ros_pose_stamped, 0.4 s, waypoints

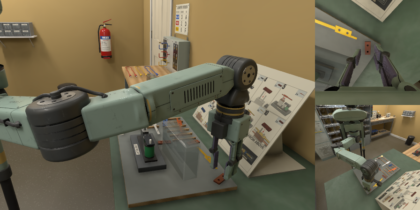R 841 -9 906, 0 -1 -100, 71 -70 1, 36. Base. Camera 696 -510 1266, -5 93 -37, 100 5 1
pose: {position: {x: 0.8413, y: -0.0092, z: 0.9063}, orientation: {x: 0.922, y: 0.388, z: -0.001, w: 0.003}}
gripper: {position: 0.0362}
base: {forward: 0.0000, left: 0.0000, turn_left: 0.000}

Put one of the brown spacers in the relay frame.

pose: {position: {x: 0.8425, y: -0.0082, z: 0.8833}, orientation: {x: 0.920, y: 0.392, z: -0.001, w: 0.004}}
gripper: {position: 0.0268}
